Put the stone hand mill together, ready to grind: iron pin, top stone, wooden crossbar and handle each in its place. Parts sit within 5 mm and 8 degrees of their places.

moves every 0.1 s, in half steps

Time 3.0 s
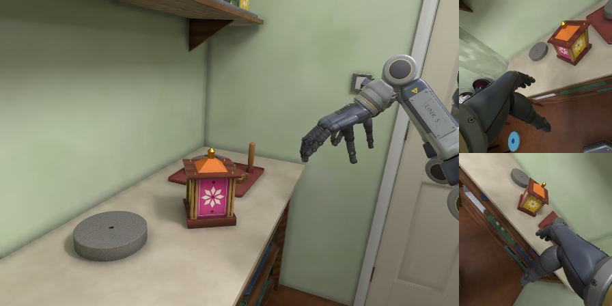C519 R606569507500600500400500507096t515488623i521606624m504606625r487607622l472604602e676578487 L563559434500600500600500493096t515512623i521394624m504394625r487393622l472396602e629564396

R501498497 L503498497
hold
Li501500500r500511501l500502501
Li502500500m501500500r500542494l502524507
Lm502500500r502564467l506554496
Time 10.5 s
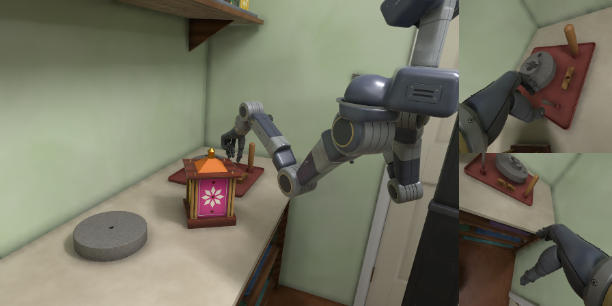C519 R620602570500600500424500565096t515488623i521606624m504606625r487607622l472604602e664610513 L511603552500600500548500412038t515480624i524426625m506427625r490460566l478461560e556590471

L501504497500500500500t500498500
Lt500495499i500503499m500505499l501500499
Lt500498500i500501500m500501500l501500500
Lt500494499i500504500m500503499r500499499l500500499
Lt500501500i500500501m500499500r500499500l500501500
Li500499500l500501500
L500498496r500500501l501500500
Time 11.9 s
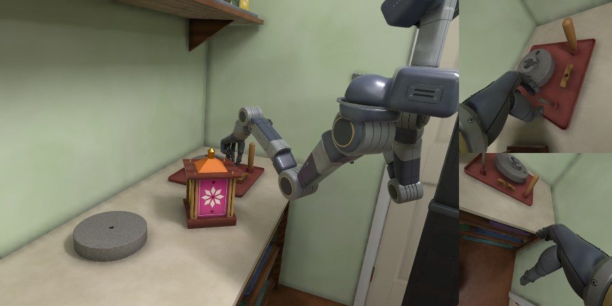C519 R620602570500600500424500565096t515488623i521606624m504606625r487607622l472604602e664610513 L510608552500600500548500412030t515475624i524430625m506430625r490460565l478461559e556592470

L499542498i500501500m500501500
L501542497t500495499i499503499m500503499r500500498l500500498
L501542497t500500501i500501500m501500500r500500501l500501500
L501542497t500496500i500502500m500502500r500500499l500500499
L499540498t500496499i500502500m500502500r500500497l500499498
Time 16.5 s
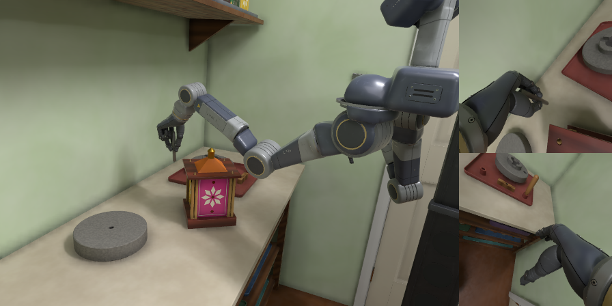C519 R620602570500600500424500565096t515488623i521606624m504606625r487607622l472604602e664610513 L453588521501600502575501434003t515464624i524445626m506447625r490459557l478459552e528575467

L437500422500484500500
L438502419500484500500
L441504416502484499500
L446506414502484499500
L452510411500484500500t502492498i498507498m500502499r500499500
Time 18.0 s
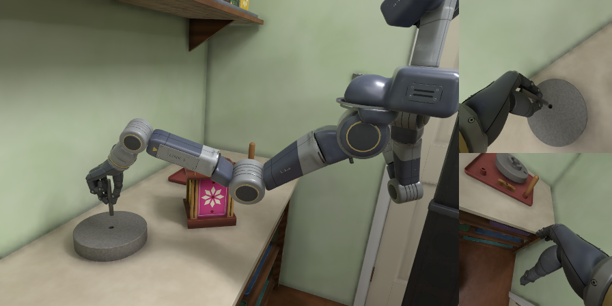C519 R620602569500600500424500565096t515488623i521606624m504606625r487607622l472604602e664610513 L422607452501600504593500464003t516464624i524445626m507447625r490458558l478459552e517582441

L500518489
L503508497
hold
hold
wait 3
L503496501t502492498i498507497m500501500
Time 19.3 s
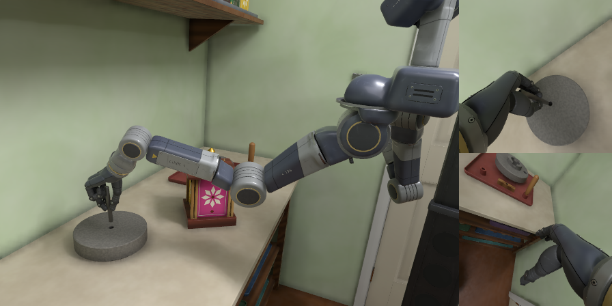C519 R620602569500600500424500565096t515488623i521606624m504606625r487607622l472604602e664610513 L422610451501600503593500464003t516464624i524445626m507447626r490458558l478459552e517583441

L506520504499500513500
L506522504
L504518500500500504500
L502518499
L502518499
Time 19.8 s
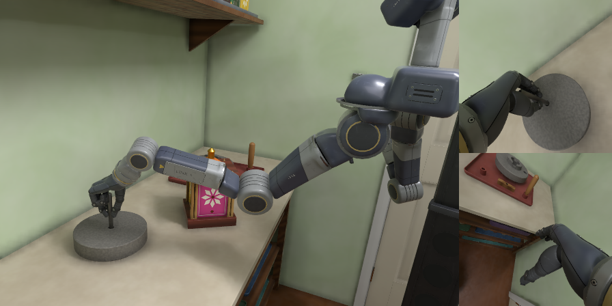C519 R620602569500600500424500565096t515488623i521606624m504606625r487607622l472604602e664610513 L422616452494600503593506464003t516464624i524445626m507447626r490458558l478459552e522589441

L502522499
L502524499
L502524499
L501520497
L504512499
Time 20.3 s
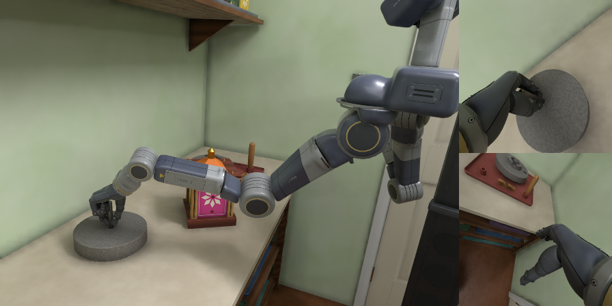C519 R620602569500600500424500565096t515488623i521606624m504606625r487607622l472604602e664610513 L422623452495600503593506464003t516464624i524445626m507447626r490458558l478459552e523590440

hold
L502498499
hold
hold
Ri499500500m500493500r500499500
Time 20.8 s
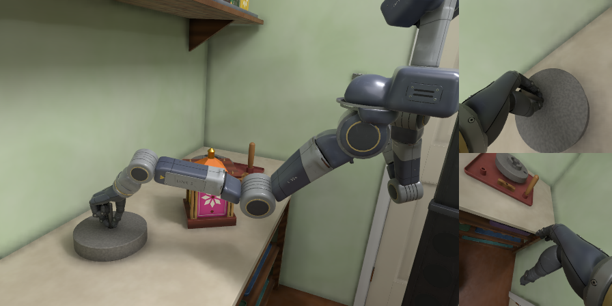C519 R620602569500600500424500565096t515488623i521606624m504606625r487607622l472604602e664610513 L422623452494600503593506464003t516464624i524445626m507447626r490458558l478459552e524590440

Ri497500500m500467494r500480501l501492504
Ri495500500m501444473r501448487l503463506
Ri495500500m502448456r502437457l507439486
Rm501471460r502457447l507445457
Rr502484459l505472453
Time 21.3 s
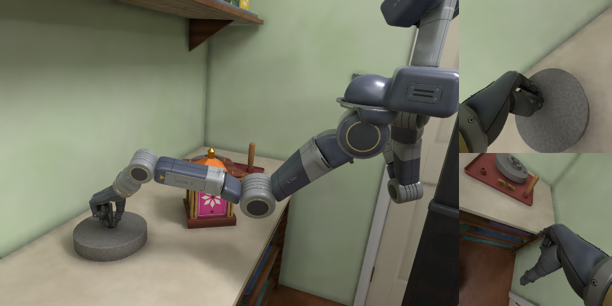C519 R620602569500600500424500565072t515488623i516605624m505545585r489541584l478543590e664610513 L422623452495600503593506464003t516464624i524445626m507447626r490458558l478459552e524590440

Rm501497492r501498486
Rm501499494r500500498l500500493
Rr500500498l500500498
Rr500501497l500500498
Rl500500498
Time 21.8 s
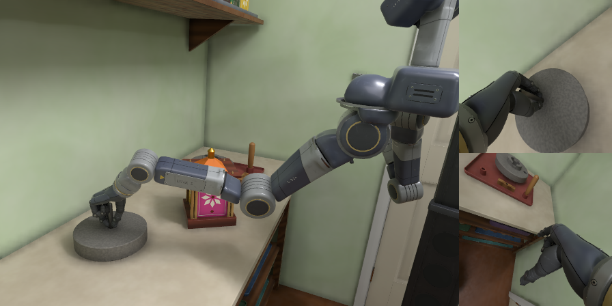C519 R620602569500600500424500565072t515488623i515605624m507543574r490540568l479538561e664610513 L422623452495600503593506464003t516464624i524445626m507447626r490458558l478459552e524590440

Rl500501499
Rr500500499
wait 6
Lt502495499i499504499
Lt500499500i500501500m500501500
Lt500501500i500499500m500499500
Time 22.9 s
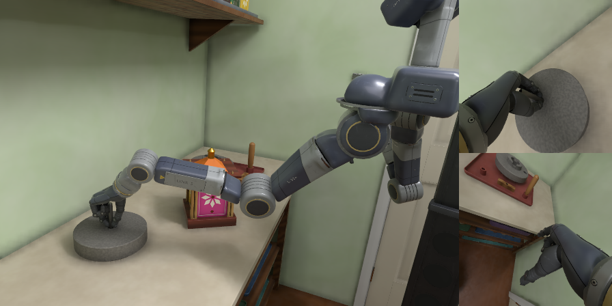C519 R620602569500600500424500565072t515488623i515605624m507543574r490540566l478539560e664610513 L422623452494600503593506464004t516465625i524444626m507447626r490458558l478459552e524590440

Lt500503500i500498500m500497500
Lt500504500i500496500m500495500
Lt500506500i501491500m500490500r500501501l500500501
Lt500506500i499492499m500491500r500500503l500500503
Lt499503500i499495499r500500504l500501503
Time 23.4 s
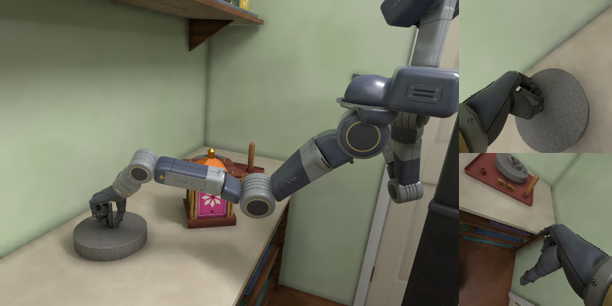C519 R620602569500600500424500565072t515488623i515605624m507543574r490540566l478539560e664610513 L422623452495600503593506464020t516471625i524435626m507436626r490458559l478459554e523590440

Lr500501503l500500503
Lr500500502
R494500496 L502492499t500505500i500495500m500494500r500500502l501500502
R476498488499500503500 L502476499t500506500i500494500r500500502
R453498480496502506500 L502458499i500495500r500500502
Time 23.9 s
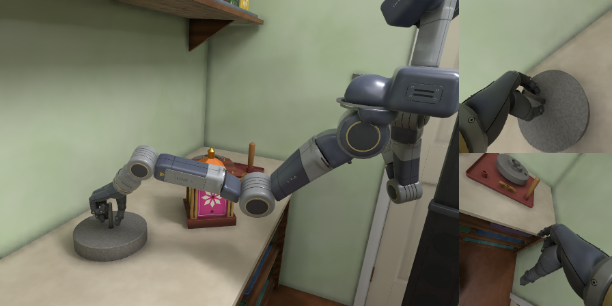C519 R616602568499600499425500566072t515488623i515605624m507543574r490540566l478539560e663610513 L422620452494600503593506464031t515476625i524430625m507430626r490459563l478460557e523590440

R433498471491504510500 L502440499r500500502l500500501
R420498465486506514500 L500426500r500500502
R416500462485508517500 L500420500
R415500460484508519500 L503420503503504497500r500501501l500501501
R415500460482508520500e483504507 L507422512510510492500
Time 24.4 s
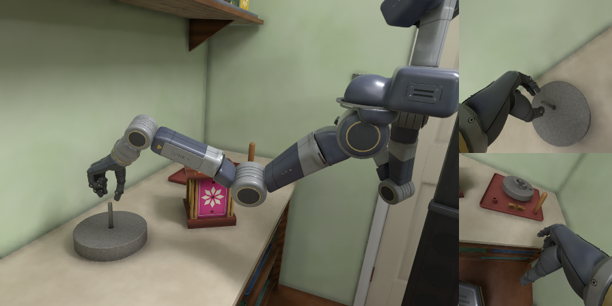C519 R594602559486598487429499570072t515488623i515605624m507543574r490540566l478539560e657611514 L422602453495600504593506463033t515478625i524429625m507429626r490459565l478460558e518584442

R415500460482508520500e485502506 L508430525514516486500r500501501
R418500461482510520500e482504498 L510440535516518485500l501500501
R417500460483508522500e481504495 L509448539516518485500
R417500458484508519500 L509456544518518484500
R418500457485508517500 L510460548518518486500
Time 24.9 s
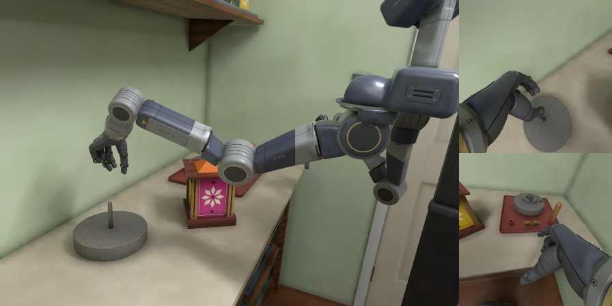C519 R567602546465590472435499576072t515488623i515605624m507543574r490540566l478539560e652612516 L425585464513597519585500447033t515478625i524429625m507429626r490460566l479461560e509569442

R421500458487506516500 L512464553515516488500
R431502461490504513500 L513468555511514489500
R447500469 L510476548508508493500
R464498480499502503500 L509486533
R486498491 L506494515502502499500
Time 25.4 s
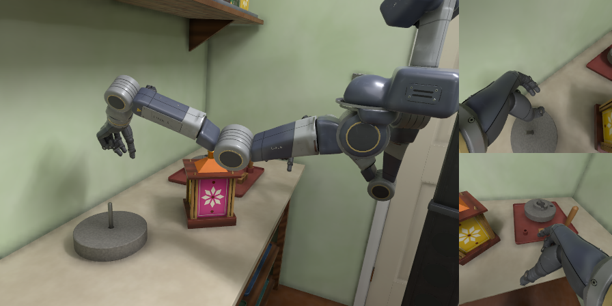C519 R551602537459585468438500578072t515488623i515605624m507543574r490540566l478539560e647611521 L427579477521594525580498440033t515478625i524429625m507429626r490460566l479461560e507560445

R499498498
hold
hold
hold
L503498501
R504500500
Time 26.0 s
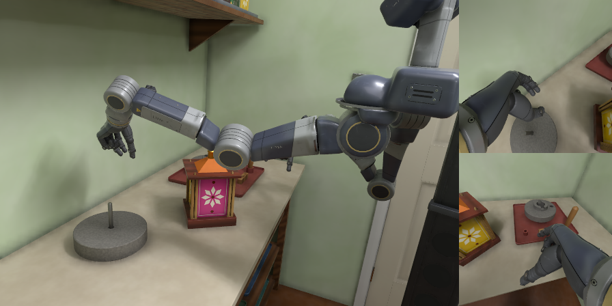C519 R551602537458585468438499578072t515488623i515605624m507543574r490540566l478539560e647611522 L427579477522594525579498439033t515478625i524429625m507429626r490460566l479461560e506560444

L504498499
hold
hold
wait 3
B502497499
B508489495
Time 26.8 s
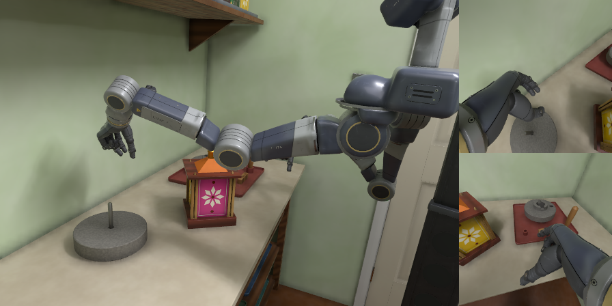C519 R551602537458585468438499578072t515488623i515605624m507543574r490540566l478539560e648611522 L427579477522594525579498439033t515478625i524429625m507429626r490460566l479461560e506560445

B515479489
B521469484
B526460481
B531454478
B533451476
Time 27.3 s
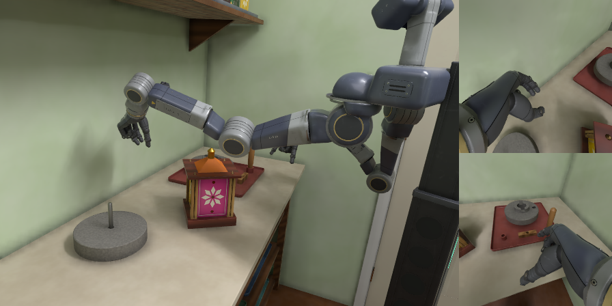C519 R560602564456585470443499582072t515488623i515605624m507543574r490540566l478539560e655611542 L433579512523594524575498434033t515478625i524429625m507429626r490460566l479461560e510560475

B534449475
B533450475
B531453476
B528458479
B524465482
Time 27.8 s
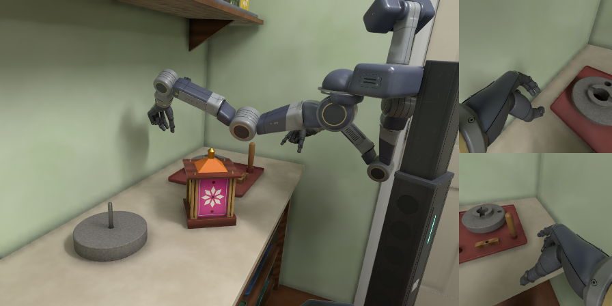C519 R576602602454585474451499587072t515488623i515605624m507543574r490540566l478539560e669611570 L445579562525594521569498427033t515478625i524429625m507429626r490460566l479461560e518560517

B518473487
L500500494 B511483492
hold
hold
hold
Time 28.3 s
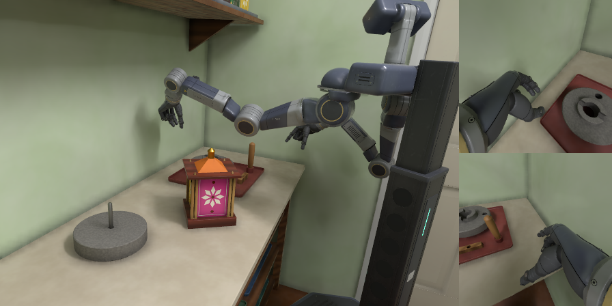C519 R582602612453585476453499588072t515488623i515605624m507543574r490540566l478539560e673611579 L449579576526594521567498426033t515478625i524429625m507429626r490460566l479461560e521560529

hold
hold
hold
hold
hold
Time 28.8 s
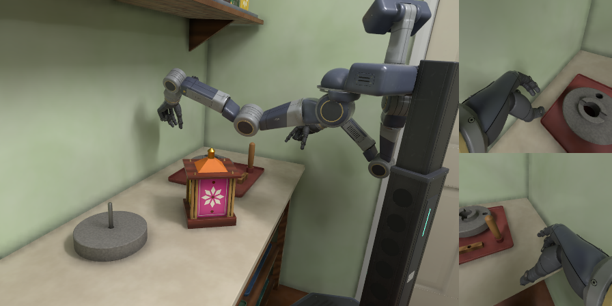C519 R582602612453585476453499588072t515488623i515605624m507543574r490540566l478539560e673611579 L449579576526594521567498426033t515478625i524429625m507429626r490460566l479461560e521560529

hold
hold
hold
hold
hold
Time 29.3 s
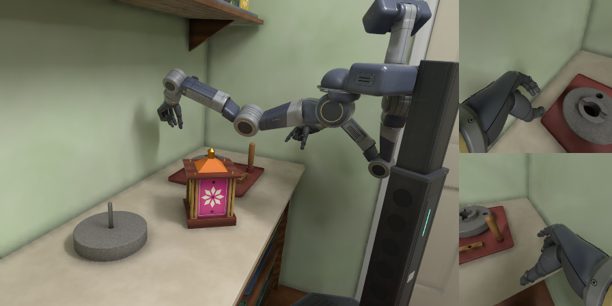C519 R582602612453585476453499588072t515488623i515605624m507543574r490540566l478539560e673611579 L449579576526594521567498426033t515478625i524429625m507429626r490460566l479461560e521560529

hold
hold
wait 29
R482492492 L512502502
R460484486 L521508505502502499500
R438478479499500503500 L527512509503504497500
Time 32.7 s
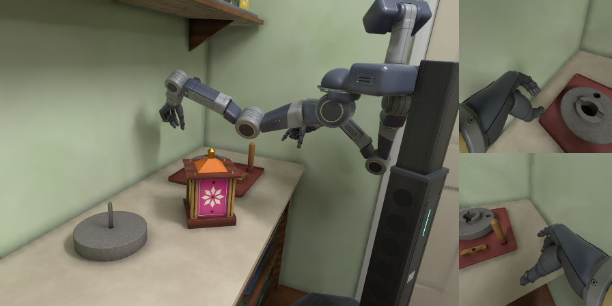C519 R577600610453585476453499588072t515488623i515605624m507543574r490540566l478539560e671609585 L451580576526594521566498425033t515478625i524429625m507429626r490460566l479461560e522562530

R422474473 L530516512504506494500
R415472471499502503500 L535520512505508491500
R411474471497502503500e427458559 L539526512505508491500
R410478473498502505500e426460547 L539528512507510491500
R409484476e426464529 L537530513509512490500
